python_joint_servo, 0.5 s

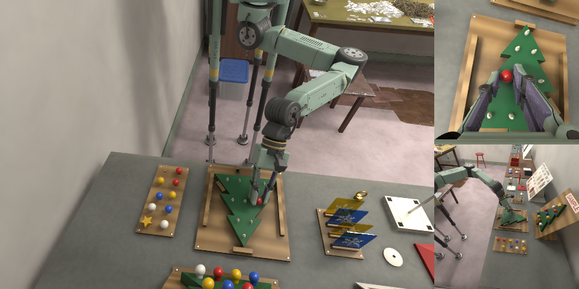R joints -55 88 91 111 113 63 -60, 819 -51 819, 52 -19 -83, -7 -98 18, 24. Torso joints 619. Camera 1128 -213 1392, -66 7 -74, 6 100 4
arm.servo_j([-0.963, 1.538, 1.584, 1.938, 1.976, 1.101, -1.044])
arm.gripper.move(0.024)
torso.move(0.619)

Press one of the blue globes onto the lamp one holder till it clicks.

arm.servo_j([-0.948, 1.564, 1.551, 1.938, 1.942, 1.126, -1.050])
arm.gripper.move(0.028)
